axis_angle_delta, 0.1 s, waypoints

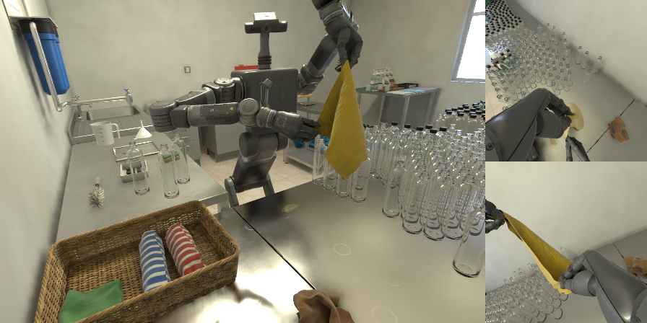R 479 -92 385, 16 93 -33, 99 -15 5, 0, tips 13 44 125, 22 49 125, 1 50 126, -13 47 122, -28 49 110. L 518 -37 569, 32 -44 -84, -24 -89 38, 0, tips 15 -49 121, 22 -56 126, 4 -53 124, -12 -49 122, -27 -51 109. Base. Camera 1111 -640 604, -84 38 -38, 43 90 -4

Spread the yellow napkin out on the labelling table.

right position: 0.8 -1.2 -0.3; rotation: -0.84 0.37 -0.40 4.7; thumb: 0.6 3.6 -1.7; index: -0.3 -1.8 -0.8; middle: 0.3 -1.1 -0.6; ring: 0.0 0.0 0.0; little: 0.0 0.0 0.0
left position: -0.1 0.3 -0.9; rotation: 0.15 0.12 -0.98 11.2; gripper: 0.0; thumb: 0.3 -2.1 -1.1; index: -0.3 1.8 -0.8; middle: 0.0 0.5 -0.3; ring: 0.0 -0.1 0.0; little: 0.0 -0.1 0.0
base: 0.0 0.0 0.0
